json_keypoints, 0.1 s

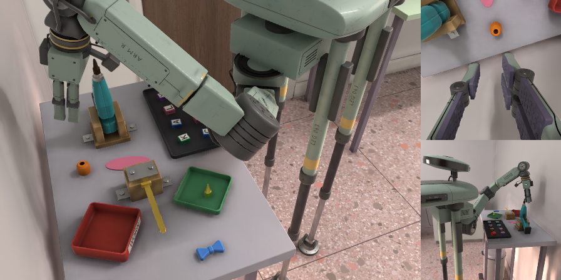R 667 -141 1193, 14 -20 -97, 76 65 -3, 27. Base. Camera 955 467 1696, -55 -47 -69, -66 75 1
{"arm": {"points": [651.1, -117.3, 1309.5, 649.5, -156.5, 1193.6, 685.4, -125.4, 1192.4]}, "base": [0.0, 0.0, 0.000]}

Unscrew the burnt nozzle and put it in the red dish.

{"arm": {"points": [633.2, -120.2, 1356.0, 630.5, -162.6, 1241.3, 669.0, -134.8, 1240.0]}, "base": [0.0, 0.1, 0.000]}
